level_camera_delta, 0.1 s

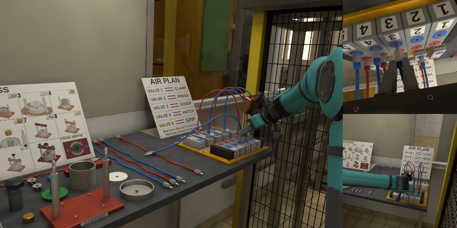R 299 312 1080, -51 66 55, -73 0 -69, 12. Base. Camera 402, 1 22 97, 100 -4 0

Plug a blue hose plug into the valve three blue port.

R501507501500500500489
